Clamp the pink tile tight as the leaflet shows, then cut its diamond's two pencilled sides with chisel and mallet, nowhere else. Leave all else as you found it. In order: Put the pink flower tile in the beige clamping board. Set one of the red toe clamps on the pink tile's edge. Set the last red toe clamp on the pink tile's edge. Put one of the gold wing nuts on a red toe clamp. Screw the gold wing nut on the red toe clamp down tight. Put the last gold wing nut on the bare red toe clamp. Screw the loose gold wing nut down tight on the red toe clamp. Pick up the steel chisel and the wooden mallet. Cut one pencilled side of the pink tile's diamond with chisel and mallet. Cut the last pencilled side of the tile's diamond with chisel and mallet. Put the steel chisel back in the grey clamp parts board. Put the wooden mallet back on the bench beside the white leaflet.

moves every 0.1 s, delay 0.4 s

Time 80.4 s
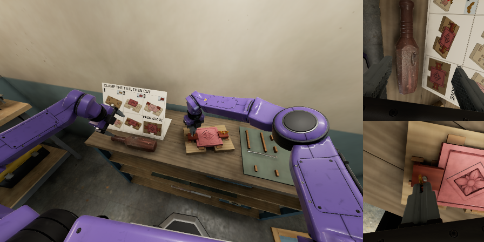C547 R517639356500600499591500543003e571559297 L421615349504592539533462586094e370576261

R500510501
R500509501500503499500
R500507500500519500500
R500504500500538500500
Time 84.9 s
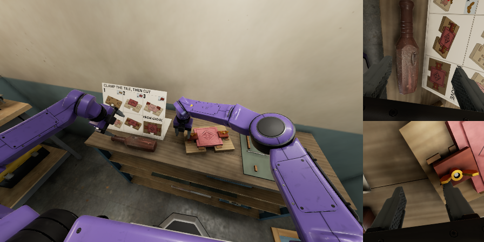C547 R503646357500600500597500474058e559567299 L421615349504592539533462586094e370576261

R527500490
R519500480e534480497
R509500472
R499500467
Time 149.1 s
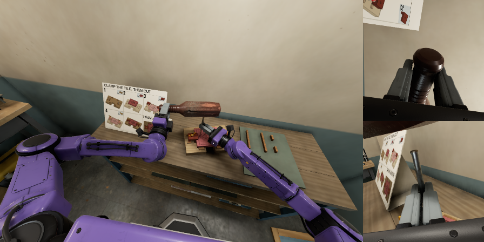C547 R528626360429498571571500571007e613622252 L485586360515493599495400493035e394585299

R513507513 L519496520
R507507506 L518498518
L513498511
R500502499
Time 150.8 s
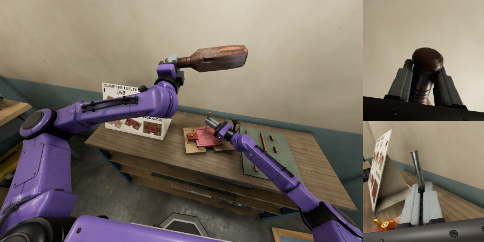C547 R537626369429498571571500571007e612621255 L496546368516491598486401493034e405570308

L489699511495500522500
L484696504497500538500e491559487
R499500500 L493583498498501516500e496526493
L506444496499501480500e502488503
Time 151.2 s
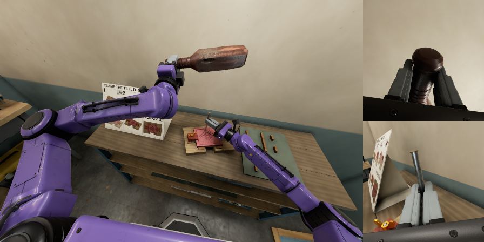C547 R537626370429498571571500571007e612621256 L495550368515491598485401493034e405571308

L513344498499501473500e507449511
L510316498500501480500e511433511
Re500500499 L505417495e504470505
L499548495500501499500e496522496
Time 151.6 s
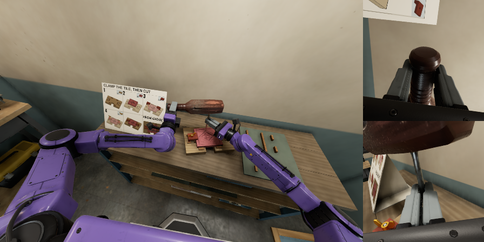C547 R537626369429498571571499571007e613620255 L492604371516497599507400496037e402590304

L490659498500500521500e489556489
L483686500500500538500e492558487
L493582497500501516500e495524493
R500499499 L507444495500501482500e503485504
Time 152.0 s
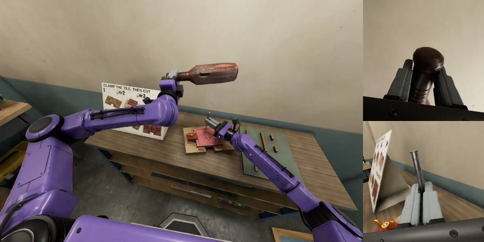C547 R536626369429497571571500571007e612621256 L495559372515495599485401497034e404575307

R501493499500502500500 L513345496498501474500e507448511
R501487500499504500500 L511305499499501482500e511429511
R501486501500511500500 L507349499499503491500e509445507
R501491502500519500500 L505413500500506496500
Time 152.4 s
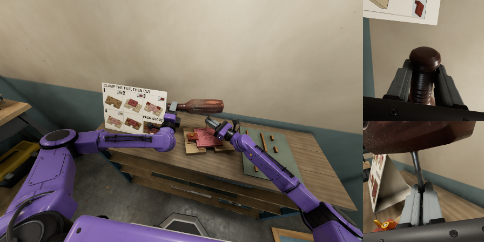C547 R537627369429498571571500571007e613620255 L492604371515497599506400496036e402590304

R501495503500527500500 L505466504501508497500
R503498504500532500500 L505489510501507496500
R506500504500536500500e478523496 L506497512501507497500
R507500502500537500500e476519505 L507498511500506497500
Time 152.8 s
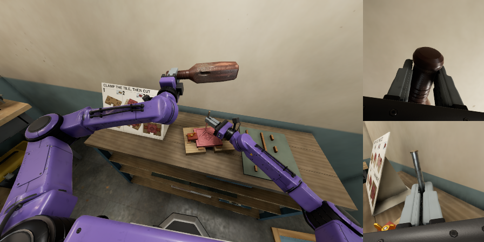C547 R536624370432499574574500568007e613619255 L495555372515497599487401499035e404572307

R508499500500538500500e472517513 L505498506
R507498498500538500500e463520516 L502498502500502497500
R506498498500539501500 L500498500
R506499497500539501500
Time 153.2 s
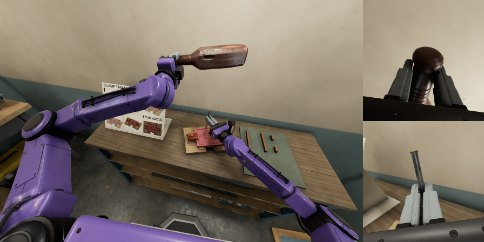C547 R538623371459499591591499541007e610624253 L498547374524497597486401500034e405571307

R506499497501539500500 L499499499501500496500
R506500495500538500500e433519515
R504500494500534500500e436513514
R503501494500530501500e443507512 L500498499
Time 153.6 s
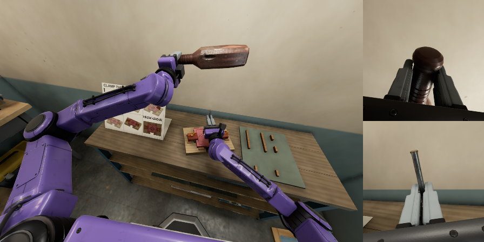C547 R540623372499499600600499501007e599631257 L499547376528497596486401500034e405573307

R501505495500522500500
R501508497500514500500
R501510498500507500500
R501509499
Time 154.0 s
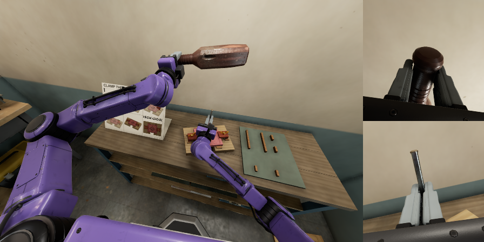C547 R542623371540498592592500460007e580637262 L499547376527496596485401500034e405573307

L500498499500500497500
R500503499
hold
hold
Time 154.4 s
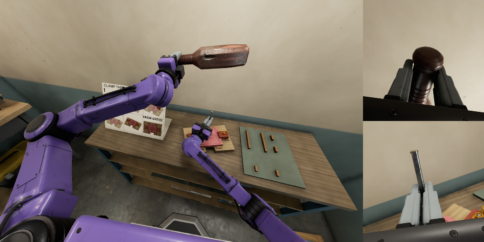C547 R543625370557498582582500443007e569638265 L499547376528496596485401500034e405573307

L500498499
hold
R499499499
R498496499500500500500
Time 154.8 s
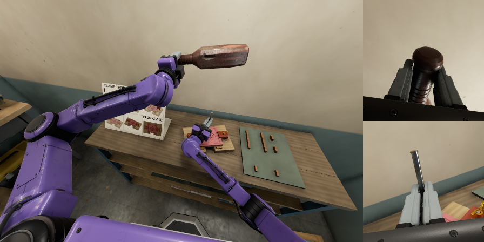C547 R543626370558498582582500442007e569638265 L499547376527496596485401500034e405573307

R497496499
R497499499501500500500
R499502499
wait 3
R500497500
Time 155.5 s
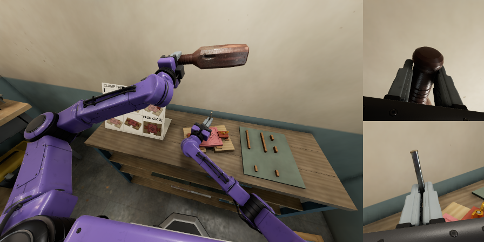C547 R542626370558498582582500442007e569638265 L499547376527496596485401500034e405573307

R500496500
R500498500
R500501500
R500502499
hold
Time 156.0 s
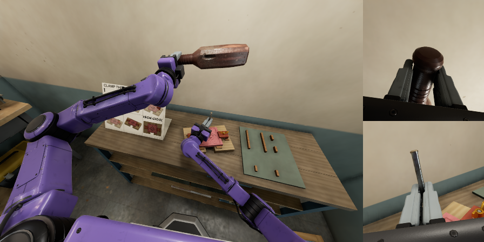C547 R542626370558498582582500442007e569638265 L499547376528496596485401500034e405573307

hold
hold
L500567500
L499636499501500501500
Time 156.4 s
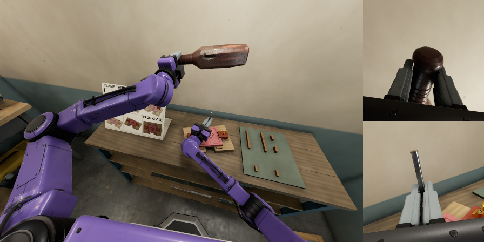C547 R542626370558498582582500442007e569637265 L499547376527496596485401500034e405573307

L492698499503500522500
L486696498505501538500e489560481
L493583496502501516500e494526490
L507444494498501480500e504489505
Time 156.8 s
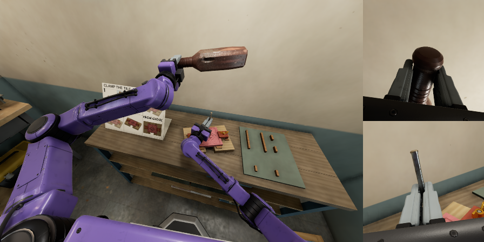C547 R542626370558497582582500442007e569637266 L499556377527495596483401500034e404575308

R500500499500500500500 L513345496495501473500e510449516
L511316497e513432519
L505417495e504471507
L499549494500501499500e496522494
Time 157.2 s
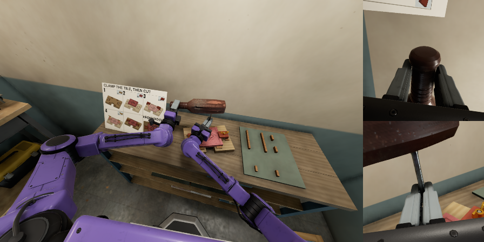C547 R543626370558497581582500442007e570637265 L496603377528496596503400495035e401594302

L490659499503501521500e488557483
L484685501505501537500e489557481
L493581498502501516500e496525491
L507444494498500481500e505488506
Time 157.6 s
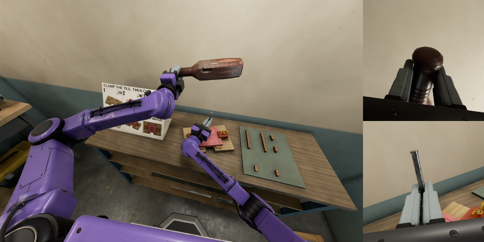C547 R542626370558498581581500442007e568638266 L499561377527495596484401499034e403579307

L514345495495500473500e511449517
L511317497497501480500e513432518
L505418495e504470507
L499550495500501499500e495522494
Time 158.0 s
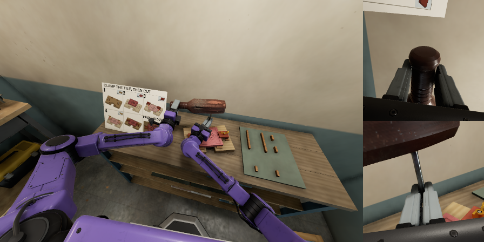C547 R543626370558497581581499442007e569637265 L496603377528497596504400496035e401594302

L490659499503500521500e488557484
L484685502505500537500e491558482
L493582498502501516500e494525490
L507445494498501481500e502489504
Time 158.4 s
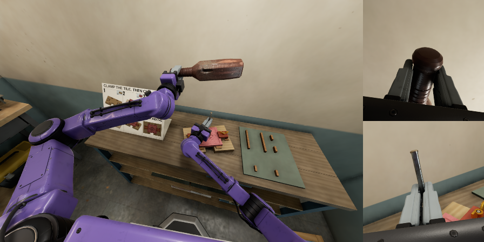C547 R542627370558498581582500442007e568637266 L499561377527495596484401499034e403579307

R503497498 L513345494495501474500e507450515
R505495496 L512306496497501482500
R507494494 L510349491
R508496493 L511413486
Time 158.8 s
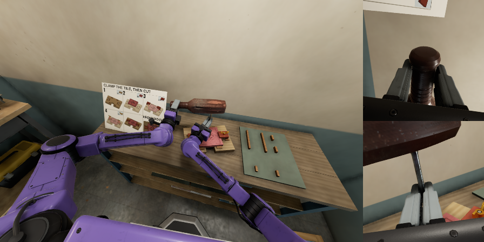C547 R543626370558497581581499442007e569638265 L496603377527497596503400496035e401594302

R506501494 L509466488
R504504497e502503495
R501505500
hold
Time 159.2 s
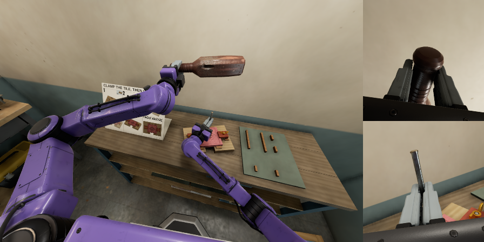C547 R543625369558498582582500442007e569638265 L500551376527496596487401500035e404576307

hold
L500498498501500496500
R500500499500500500500
L500499500500500496500
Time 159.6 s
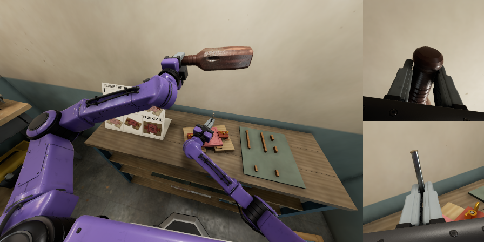C547 R545626368558498581582500442007e571638263 L502547374528496596487401500034e407572308

hold
L499498499500500496500
hold
L500498499
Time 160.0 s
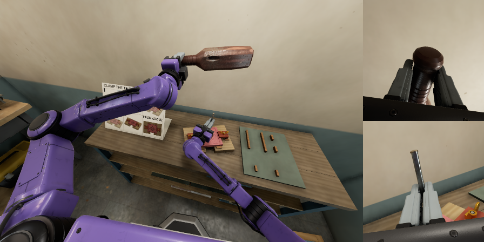C547 R545626368558497581582500442007e571638263 L502547374527495596486401499034e407572308

hold
R501499499
R501496499
R501496499501500499500
R501499499
R500502499
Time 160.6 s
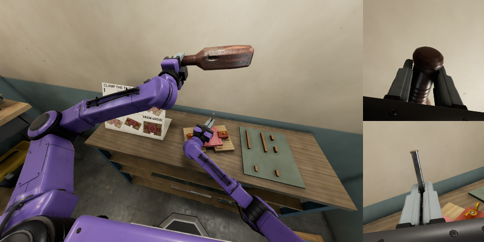C547 R545626368558497581581500442007e571638263 L502547374527495596484401499034e407573308

hold
hold
hold
L499567501
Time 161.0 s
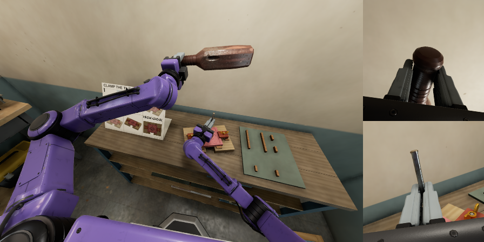C547 R545626368558496581581500442007e571638263 L502547374527495596484401499034e407573308

L498636501500500501500
L491698501502500522500
L485695499505500538500
L493583496502501516500e495525491
